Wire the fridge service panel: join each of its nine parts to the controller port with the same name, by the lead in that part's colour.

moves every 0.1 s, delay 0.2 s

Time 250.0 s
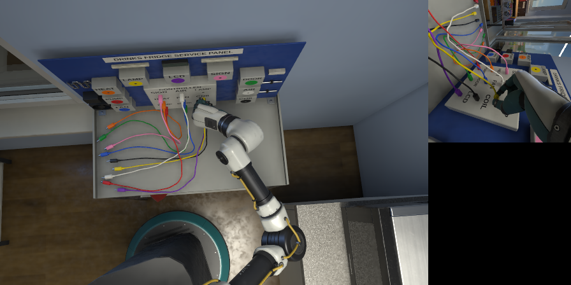C580 R497762329491564576400497491001t517536624i516559626m507545562r490543555l478542550e552749224

Rt500513496
R500498500501499500500
R501498503502497500500
R501498505
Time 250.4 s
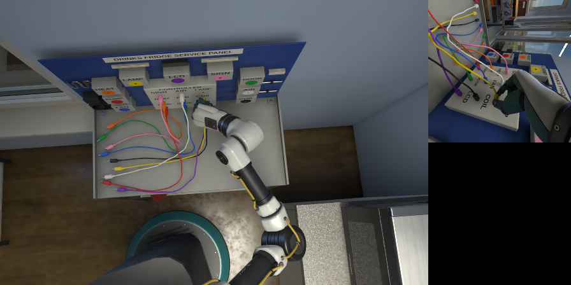C580 R497762329491564576400497491001t516536625i516559626m507545562r490543555l478542550e552749224

R499498505
R498499506
R499499507
R499498505
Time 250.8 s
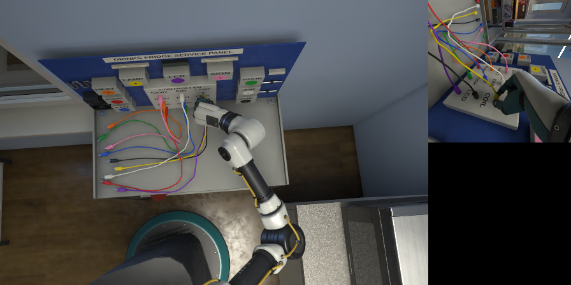C580 R498762331489563577401497488001t516536625i516559626m507545562r490543555l478542550e551748225

R499498504t500515494i502484494
R499499503501500500500t500518493i503482493
Rt500520492i504480492
Rt500522491i504477491
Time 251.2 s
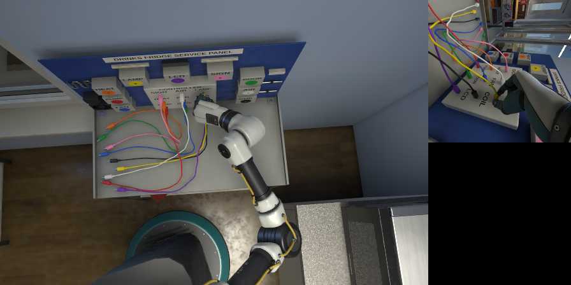C580 R498762332489563577401497488000t517536624i516559626m507545562r490543555l478542550e549749227

R499499503500500500500t501525489i504475489
Rt501526489i502474488
Rt502529486i503469484m500500501r500500501l500499501
Rt504534482i506464480
